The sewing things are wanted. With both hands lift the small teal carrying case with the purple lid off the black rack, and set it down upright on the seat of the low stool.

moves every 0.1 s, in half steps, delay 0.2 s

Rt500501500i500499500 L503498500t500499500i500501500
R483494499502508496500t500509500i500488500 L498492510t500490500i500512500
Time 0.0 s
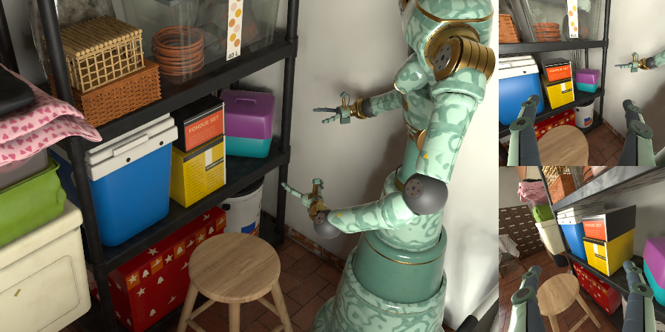C536 R560737650402507481482515597083t500451596i500549597e624690619 L537720540474507596596511526083t500550596i500451597e590676476

R453484498503522492500t500512500 L490484525502502499500t500488500i500512500
R424470497508534488500t500511499i500490499 L480476541502506499500t500489500i500511500
R401456498513544484500t500508499i500490499 L474472556502506499500t500492500i500510500
R395444500515544487500t500506500i500489500 L474470565500506497500t500494500i500504500
R400434504519540492500t500505500i500488500 L473472567500506497500t500495500i500504500
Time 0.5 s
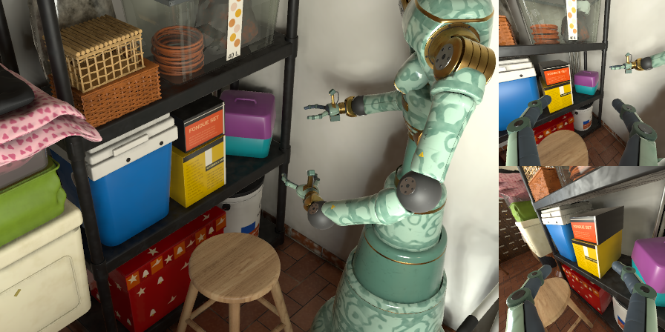C536 R545732650401517504505510599060t500464596i500535597e624691609 L533716548477506597597510523060t500536597i500465597e586676479

R407428506523532496500t500505500i500488500e486498539 L475474569500504497500t500500501i500506500
R414422508527524498500t500506500i500488500 L476478570499504496500t500488500i500526495
R429424506533514498500t500507500i500495500 L478480569496504495500t500499499i500501499
R440422507538508502500t500508500i500495500e464494544 L480484562495502497500t500493499i500506499
R453430506539504503500t500511500i500497500e462500514 L485488550496502498500t500504499i500488501
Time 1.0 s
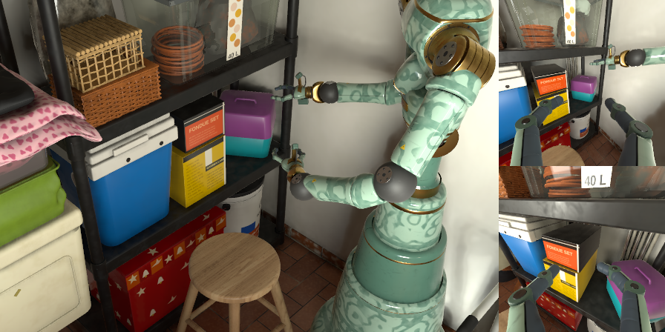C536 R520713651407515532530487594035t500473596i500519597e619690620 L525710566481508598598506518034t500526597i500482596e575676488

R467440507534500503500t500509498i500484495e470502505 L488490539496502498500
R483460504523498502500t500504500i500498500e481500506 L495492525t500504500
R494482502510500502500t500508498i500489496e491500502 L501496510
Rt500501501i500506502
hold
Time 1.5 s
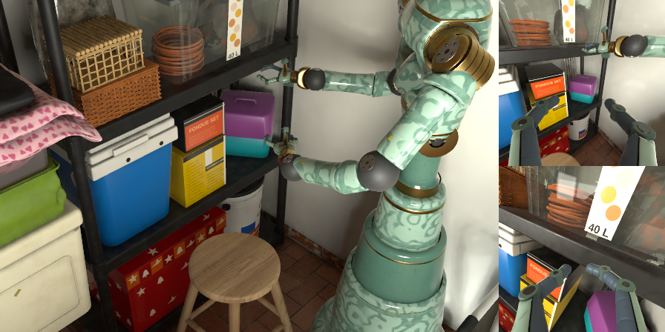C536 R512700653407505536532465588015t500485596i500510595e613690622 L522708576482511598598505517049t500530596i500471597e570675493

hold
hold
hold
R503498497
L504498499
hold
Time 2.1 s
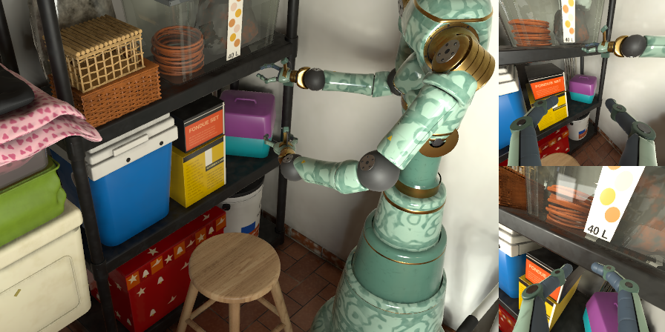C536 R512700653407505536532465588020t500485596i500515597e613690622 L522708576482511598598505517050t500531596i500470597e570675493

hold
R503498500 L502498499
R503500500 L502500499
R503504500e498508494 L502506499e497506500
R502512499e495518491 L502512499e496512498
R502520499e495526491 L502520499e495518497
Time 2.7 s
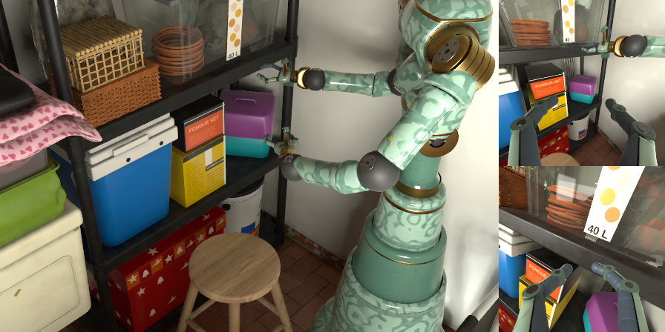C536 R512700653407505536532465588020t500485596i500515597e613691621 L523708575482511598598505517050t500531596i500470597e570676493

R502526499e496532493 L502526499e496526498
R502532499e496538493 L503532500e496532498
R502538499e495542491 L503538500e494538500
R502546499e494546487 L502546499e496540501
R503552500e493546485 L502552499e495544504
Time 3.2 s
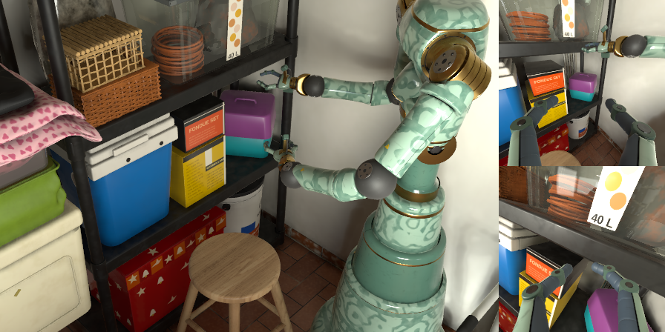C536 R512709652407505536532465588020t500485596i500515597e613700619 L523717576483511598598505517050t500531596i500470597e569683493

R503548500e494544490 L502548499e495544504
R503542500e497542497 L502542499e496540498
R502540499e497542497 L502540499499500498500e496540498
R502538499e497542500 L503538500e495540497
R502538499e498542501 L503538500e495540497
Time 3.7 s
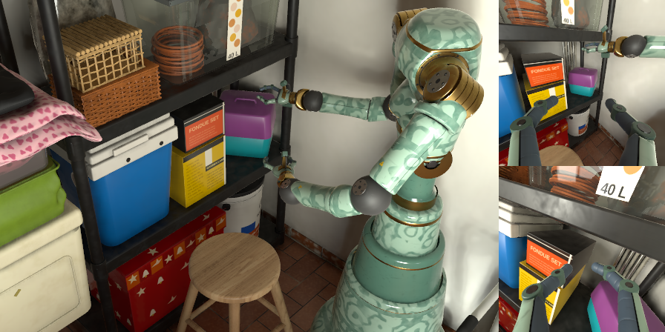C536 R512721653407505536532465588020t500485596i500515597e612712616 L523729575483511598598505517050t500531596i500470597e568695493

R503540500e499542498 L502540499e496542498
R503542500e497542497 L502542499e494542500
R502540499e497542500 L502540499e494540500
R502536499e498542501 L503538500e495540497
R502538499e497542500 L503540500e496542498
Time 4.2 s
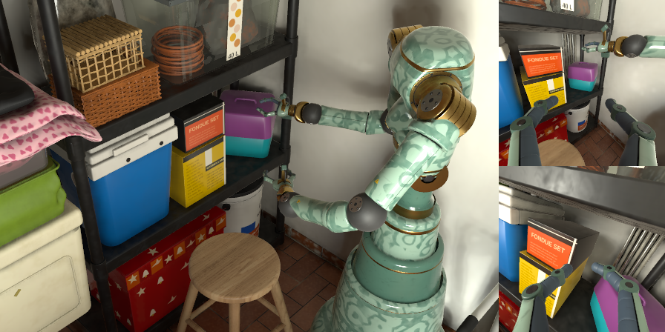C536 R512733652407505536532465588020t500485596i500515597e612723616 L523741575483512598598505517050t500531596i500470597e567706492

R502540499e497542497 L503540500e496542498
R502540499e497542500 L502538499e495540497
R503542500e497542500 L502540499e494542500
R503542500e497542500 L500542500e494542500
R502538499e497542500 L500540500e493542498
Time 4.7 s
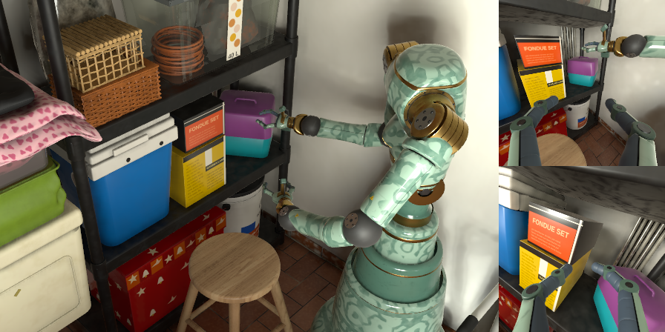C536 R512743652407505536532465588020t500485596i500515597e612735616 L523751575483512598598505517050t500531596i500470597e566717491

R500540500e496542498 L502540499e495542497
R500540500e496542498 L503540500e496542498
R503538500e497542500 L503540500e495542497
R503540500e499542498 L502540499e495542497
R503540500e499542498 L502540499e495542497
